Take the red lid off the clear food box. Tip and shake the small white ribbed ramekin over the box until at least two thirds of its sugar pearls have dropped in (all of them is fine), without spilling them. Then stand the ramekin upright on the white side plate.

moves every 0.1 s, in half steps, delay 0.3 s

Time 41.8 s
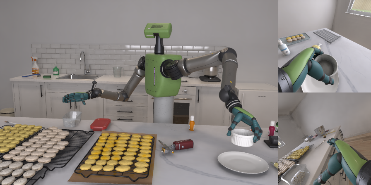C511 R386605685482535408403480511096t515471613i521622614m504623615r487623611l471619591e468616793 L605593500465574442414500551084t515508624i521409625m504409626r488412622l473416609e622519613

L504534500498500501500
L509566501495502504500e518560497
L511578500493502505500e527586504
L511572502493500505500e525590510
L503560501e516574507
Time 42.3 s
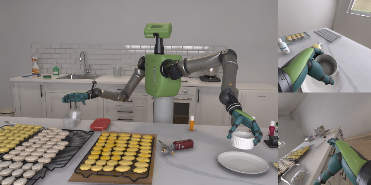C511 R386605686482535408403480511096t515471613i521622614m504623615r487623611l471619591e468617793 L606598500465573442414500552084t515508624i521409625m504409626r488412622l473416609e622521612

L498546501498500501500e508554503
L499524503e503528503
Le501508502
hold
hold
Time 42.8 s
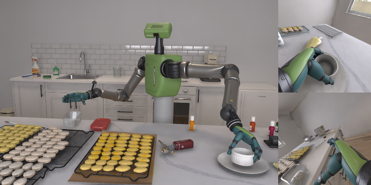C511 R386605685482535408403480511096t515471613i521622614m504623615r487623611l471619591e468616793 L607615500463570439415500552084t515508624i521409625m504409626r488412622l473416609e627541613

L500500500
L500504500e501508502
L499506498e503516503
L500508500e503518503
L500510500e503518503
L500510500e501514502
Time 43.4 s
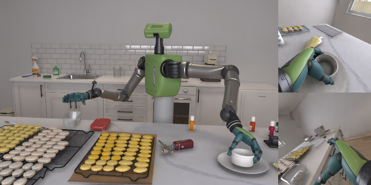C511 R386605685482535408403480511096t515471613i521622614m504623615r487623611l471619591e468617793 L607615500463570439415500552084t515508624i521409625m504409626r488412622l473416609e627543614

L500510500
L500498500
hold
hold
hold
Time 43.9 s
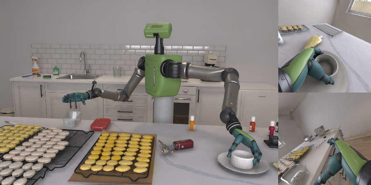C511 R386605686482535408403480511096t515471613i521622614m504623615r487623611l471619591e468617793 L607617499463570439415500552084t516508624i521410625m504409626r488412622l473416609e628547614

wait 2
L501500502t499476504i500518500m500512499r501504500
Lt500493502i500505501m500503500r500501500
Lt500500499i500499500m500499500r500499500l500499500
Lt500499500i500499500m500499500r500499500l500498500
Lt500500499i500499500m500499500r500498500l500497500
Lt500502499i500498500m500498500r500497500l500497500
Lt500508496i500492500m500492500r500492500l501496500
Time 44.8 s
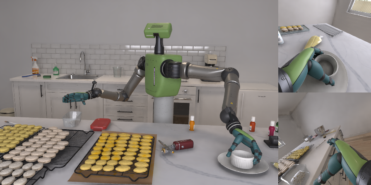C511 R386605685482535408403480511096t515471613i521622614m504623615r487623611l471619591e468617793 L607617500463570439415500552088t516511623i521408626m504408626r488411622l472416609e628547614

Lt502514493i500482495m500481496r500486499l500489496
Lt500518490i500478491m500479492r500477494l499479489
Lt497512493m500484493l499477486
Lt498506496m500492495r500488495
Lt499500499r500493497
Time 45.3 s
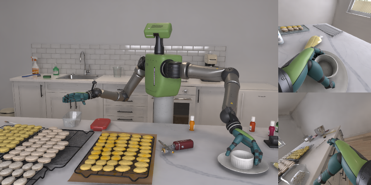C511 R386605685482535408403480511096t515471613i521622614m504623615r487623611l471619591e468617793 L607617500463570439415500552096t516519619i521398625m504398625r488402622l473407608e628547614

Lt500498501r500496498
Lt500496502
Lt500496503
hold
Lt500498501
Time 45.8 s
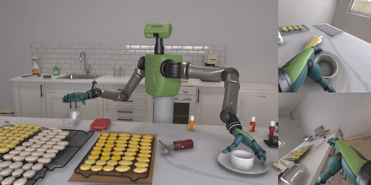C511 R386605685482535408403480511096t515471613i521622614m504623615r487623611l471619591e468617793 L607617500463570439415500552096t515529613i521382617m504382617r488381614l472385595e628547614

hold
L501496502
L505478509
L510458515
L514446520
L512438521
L514430525
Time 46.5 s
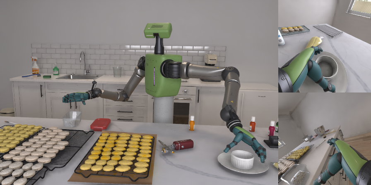C511 R386605685482535408403480511096t515471613i521622614m504623615r487623611l471619591e468617793 L608614501463570439415500552096t515524616i521382617m504381617r488380614l472385595e629545615

L516420526
L519414527e511434539
L516422526
L508452516
L502486506
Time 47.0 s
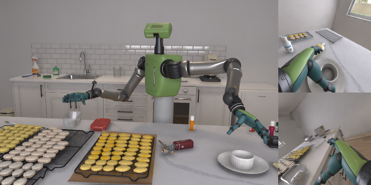C511 R386605686482535408403480511096t515471613i521622614m504623615r487623611l471619591e468617793 L612595507463570439414500552096t515524616i521382617m504381617r488380614l472385595e634534625

hold
hold
hold
hold
hold
L502502499
